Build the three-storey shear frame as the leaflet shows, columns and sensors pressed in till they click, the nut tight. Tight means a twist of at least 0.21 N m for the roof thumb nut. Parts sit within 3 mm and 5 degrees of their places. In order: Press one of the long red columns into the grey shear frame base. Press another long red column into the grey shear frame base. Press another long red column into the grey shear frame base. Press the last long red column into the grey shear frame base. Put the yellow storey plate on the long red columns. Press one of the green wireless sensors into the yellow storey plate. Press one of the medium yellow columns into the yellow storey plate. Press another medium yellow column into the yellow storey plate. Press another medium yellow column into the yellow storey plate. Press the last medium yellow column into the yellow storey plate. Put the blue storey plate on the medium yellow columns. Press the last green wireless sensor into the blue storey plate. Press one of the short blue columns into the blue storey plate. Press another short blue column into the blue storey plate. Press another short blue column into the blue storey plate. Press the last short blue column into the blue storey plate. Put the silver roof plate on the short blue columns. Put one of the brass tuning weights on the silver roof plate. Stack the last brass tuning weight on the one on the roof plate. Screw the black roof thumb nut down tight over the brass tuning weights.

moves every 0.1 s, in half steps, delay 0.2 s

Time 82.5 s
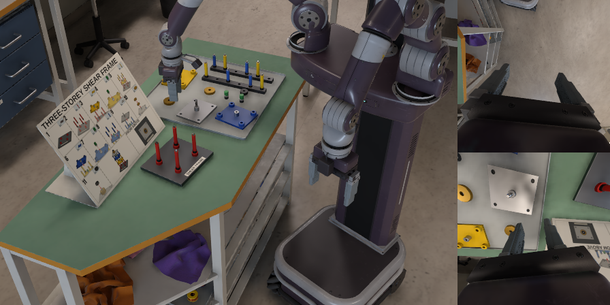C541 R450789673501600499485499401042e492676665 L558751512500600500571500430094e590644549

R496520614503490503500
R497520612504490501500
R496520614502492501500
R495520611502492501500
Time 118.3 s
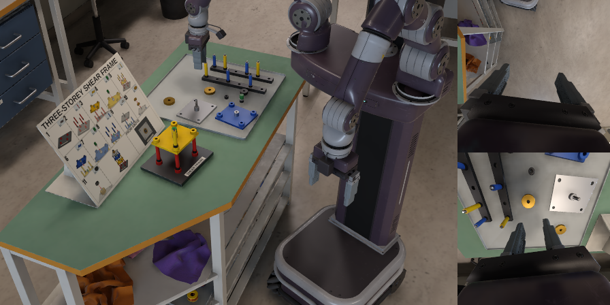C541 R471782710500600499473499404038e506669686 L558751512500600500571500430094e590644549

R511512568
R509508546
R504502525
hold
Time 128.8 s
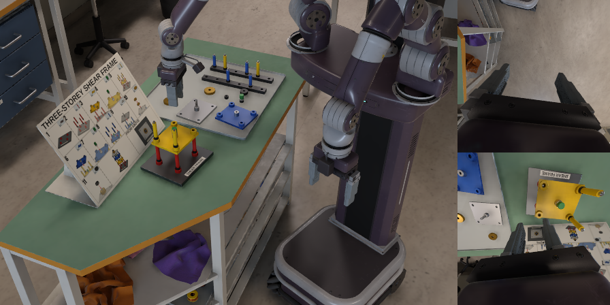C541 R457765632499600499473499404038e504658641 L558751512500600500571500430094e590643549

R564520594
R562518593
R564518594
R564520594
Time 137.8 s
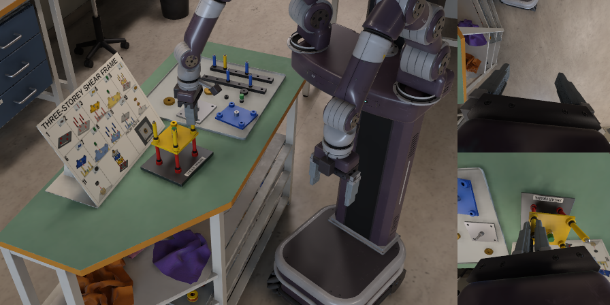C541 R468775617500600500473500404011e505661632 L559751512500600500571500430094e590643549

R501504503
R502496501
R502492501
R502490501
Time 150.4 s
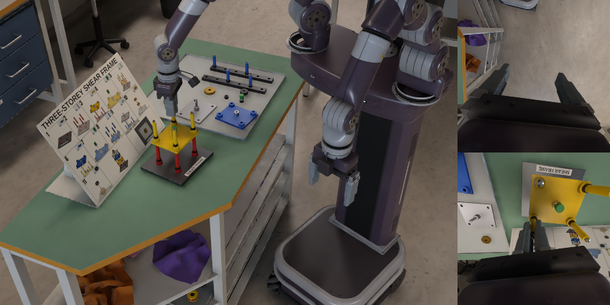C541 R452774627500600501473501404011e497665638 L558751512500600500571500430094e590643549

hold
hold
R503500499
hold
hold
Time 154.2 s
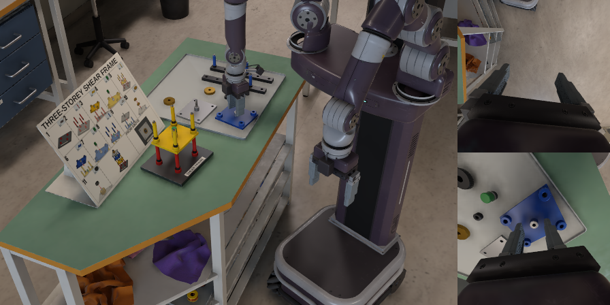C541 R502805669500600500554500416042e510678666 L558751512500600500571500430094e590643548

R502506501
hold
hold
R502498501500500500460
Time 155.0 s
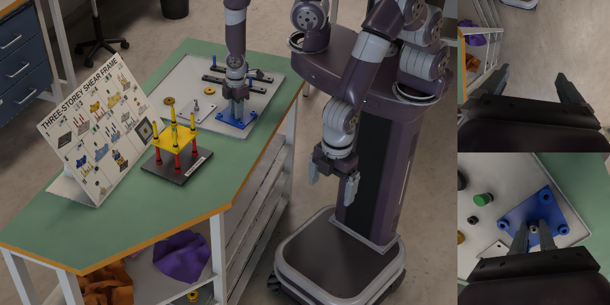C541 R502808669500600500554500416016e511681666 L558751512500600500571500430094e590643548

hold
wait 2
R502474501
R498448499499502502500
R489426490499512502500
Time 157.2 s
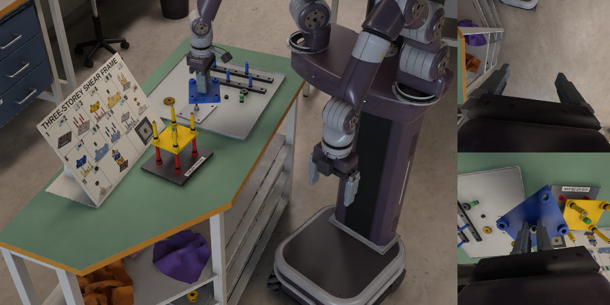C541 R476762641500600501463501407016e512645647 L558751512500600500571500430094e590644549

R465492462500536500500
R465496462499538502500
R467494462499536502500
R470494466497534501500
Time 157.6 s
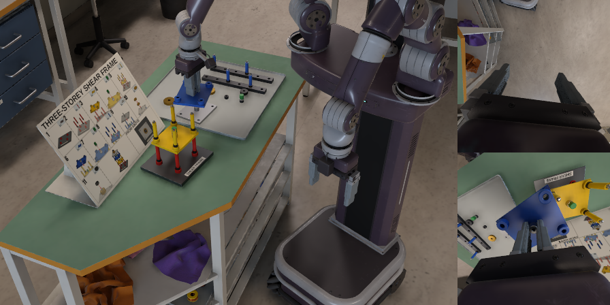C541 R468760633501600501439501421016e509647643 L558751512500600500571500430094e590644549

R473496469497530501500
R481496476499524502500
R487496483500516500500
hold
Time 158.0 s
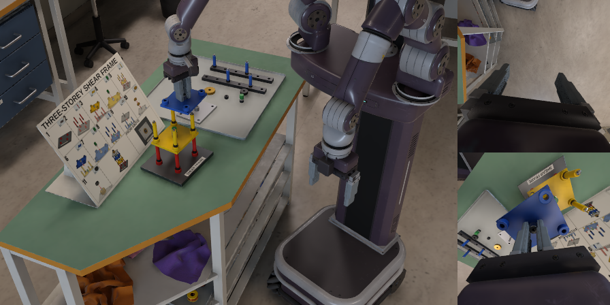C541 R461760626500600500422500438016e506650639 L558751512500600500571500430094e590644549

R501496498499502502500
hold
R502496501500500500500
hold
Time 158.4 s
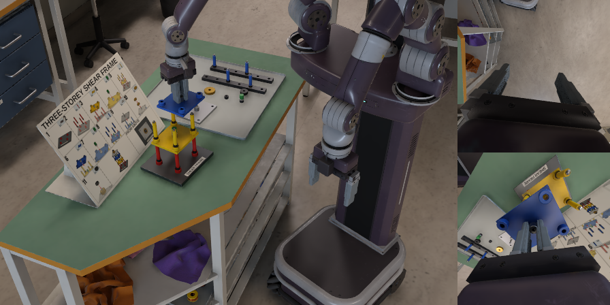C541 R459759624500600500418500442016e505651638 L558751512500600500571500430094e590644549

hold
hold
R494498483
R484500462
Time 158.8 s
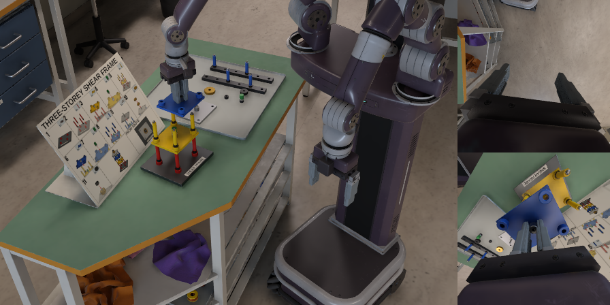C541 R459759624500600500418500442016e505651638 L558751512500600500571500430094e590644549

R479502447
R478506445
R484512462
R495516485
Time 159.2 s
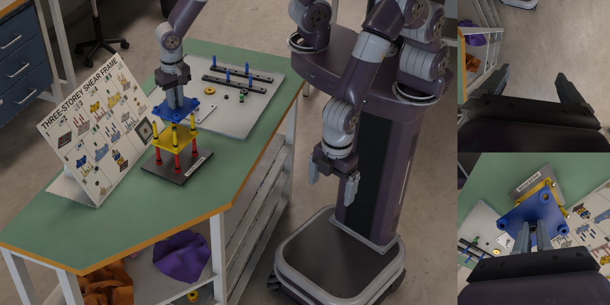C541 R455760616501600501418501442016e502654634 L558751512500600500571500430094e590644549

R501518498
R504514501
R504508501
hold
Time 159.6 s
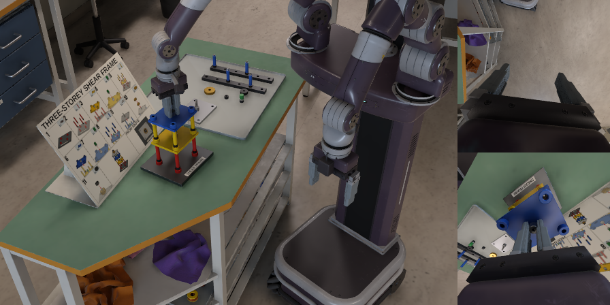C541 R453765612500600500418500442016e500658631 L558751512500600500571500430094e590644549

R502500501
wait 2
R502498501
R502498501499500502526
hold
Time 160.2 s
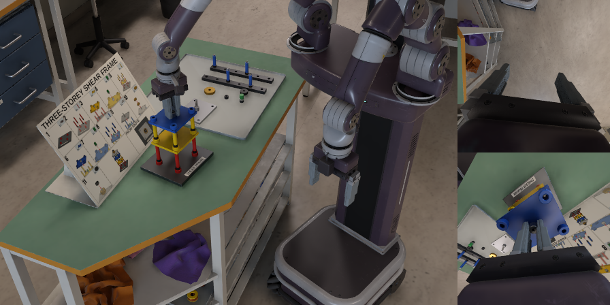C541 R453765612500600500418500442016e499659631 L558751512500600500571500430094e590644549

hold
R502498501
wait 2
R503474503500500500496
R508454512500502500500
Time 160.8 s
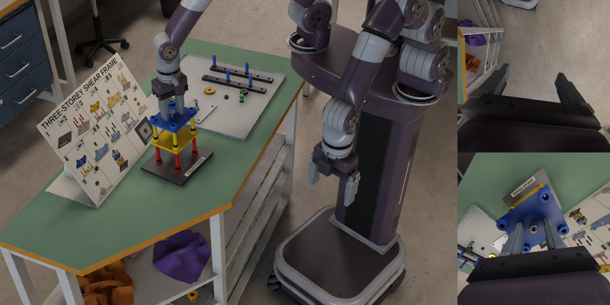C541 R453765612500600500418500442042e500659631 L558751512500600500571500430094e590644549

R528460540
R547476569500504500500
R557490587501506498500
R560500592501506498500
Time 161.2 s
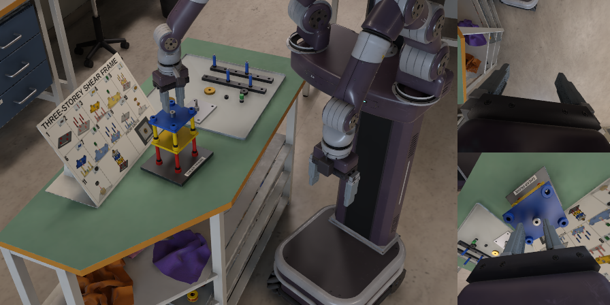C541 R456759616499600500418499443038e503653634 L558751512500600500571500430094e590644549

R560514592501506498500
R559526590503506499500
R557538587503506499500
R555548582502504501500
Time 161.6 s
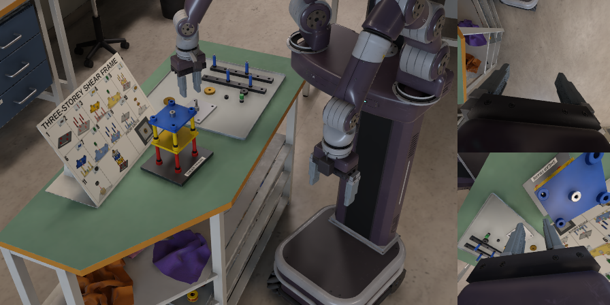C541 R468759634500600499416499446038e510646643 L558751512500600500571500430094e590644549

R553554581502504501500
R553556581503504499500
R555556582503506499500
R555558582500506500500
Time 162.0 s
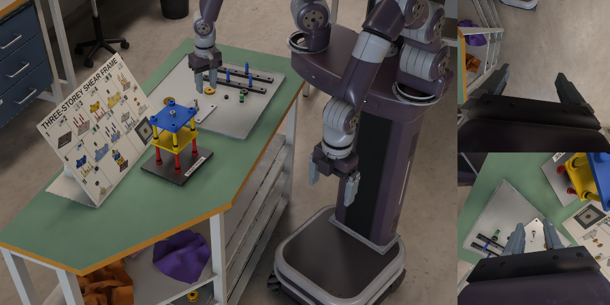C541 R479769651500600499414499449038e509648652 L558751512500600500571500430094e590644549

R553558581502504501500
R553556581502504501500e495546566 Le498500499
R553556581502506501500e513550569 Le498498499
R555556582e521552572 Le498498499
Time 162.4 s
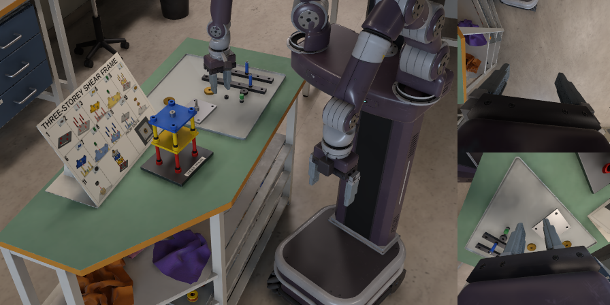C541 R490781668500600499412500453038e506655665 L558751512500600500571500430094e590644549

R551550574500504500500
R544544565500504500500e508542571
R530532552e512532554
R522522538502502501500e513524535
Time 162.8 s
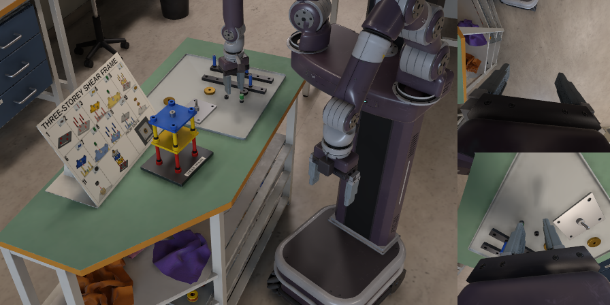C541 R502793683500600500410500456038e507666680 L558751512500600500571500430094e590644549

R513510517e507512515
R504502506e500504504
Re500500500
hold
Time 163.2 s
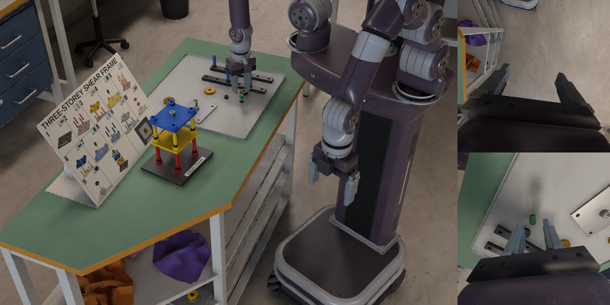C541 R507798691500600500410500457038e510671689 L558751512500600500571500430094e590643549

hold
hold
R504514501500504500500
R506528502500508500500
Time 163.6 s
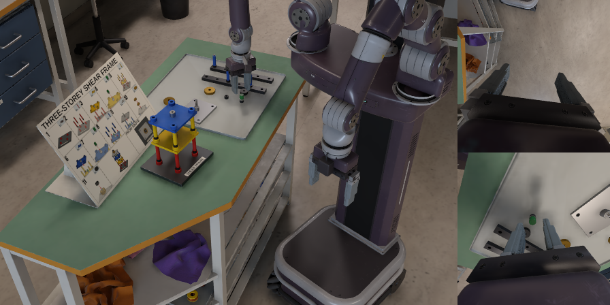C541 R506798691500600500410500457038e509671689 L558751512500600500571500430094e590644549

R506534502
R504530501
R502522501
R502512501
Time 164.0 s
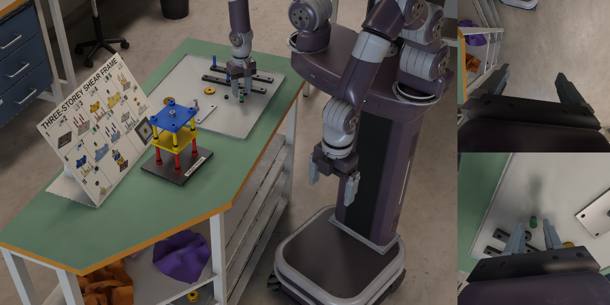C541 R507803692500600500408500461038e508676690 L558751512500600500571500430094e590643549

R503506499
hold
hold
R502498501500500500462
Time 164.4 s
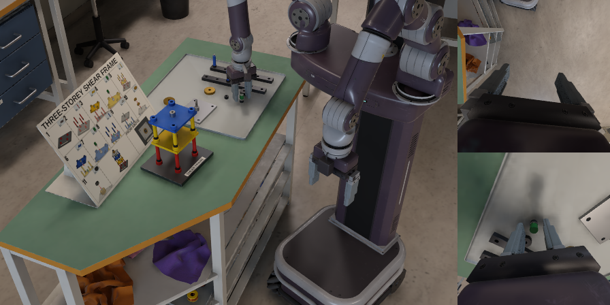C541 R507807692500600500408500461038e507680691 L558751512500600500571500430094e590643549

hold
hold
R502498501
hold
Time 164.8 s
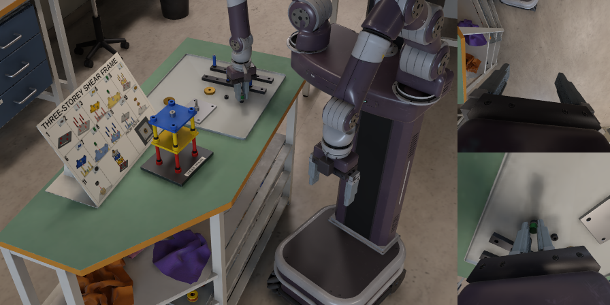C541 R507807692500600500408500461016e507680691 L558751512500600500571500430094e590644549

hold
R499474497
R495450490500496500500
R480438463500488500500
R464440436500480500500e477442434 Le500502500
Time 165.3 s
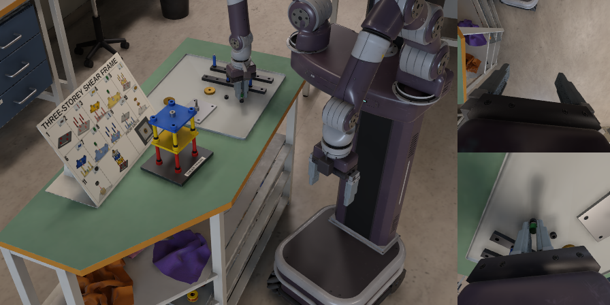C541 R506804692500600500408500460016e507678691 L558751512500600500571500430094e590644549

R454438423498476499500e467442426 Le500504500
R451438420498476499500e470442425 Le502504501
R449438419498476499500
R451438420498474499500
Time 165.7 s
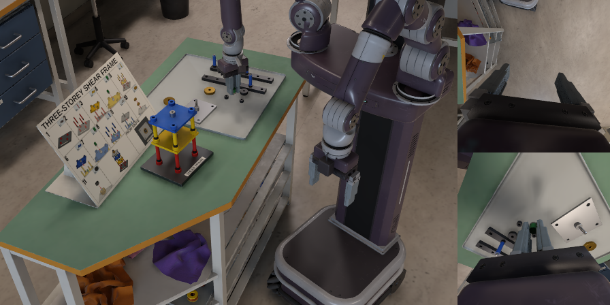C541 R498791679500600501415501448015e504665678 L558751512500600500571500430094e590644549

R451436420500474500500
R449436417500474500500
R452438416498474499500
R452438416498474499500
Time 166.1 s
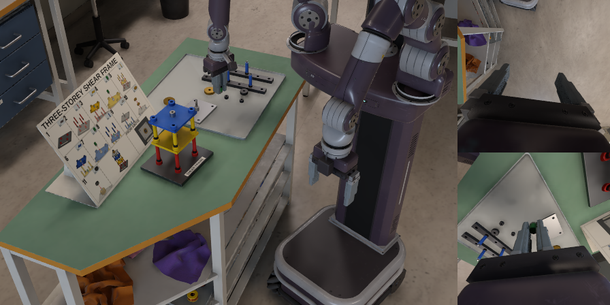C541 R487778663500600501426501433015e503654662 L558751512500600500571500430094e590644549

R451438418498474499500
R451438420498474499500
R452440421496474499500
R451444418496474499500
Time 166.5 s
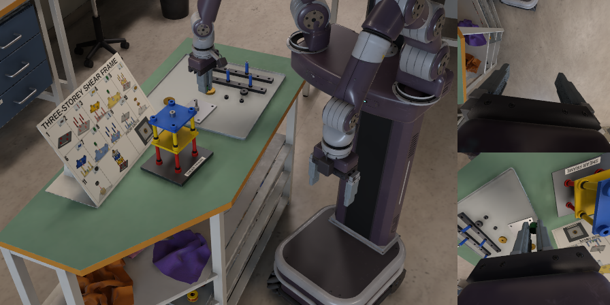C541 R476765646500600501440501420015e507646650 L558751512500600500571500430094e590644549

R447458412498472499500
R446476410499472502500
R447488412497472501500
R452494421497476501500
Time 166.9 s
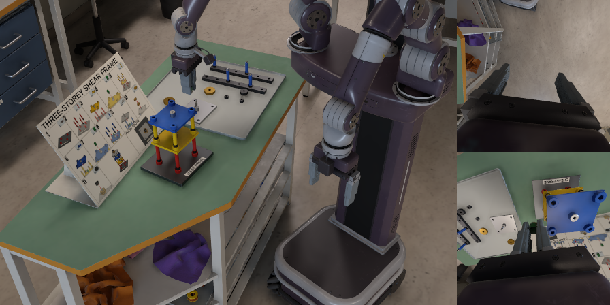C541 R464756629500600501456501410015e508645641 L558751512500600500571500430094e590644549

R465496440498482499500
R478496460499486502500
R491498479499492502500
R498498493
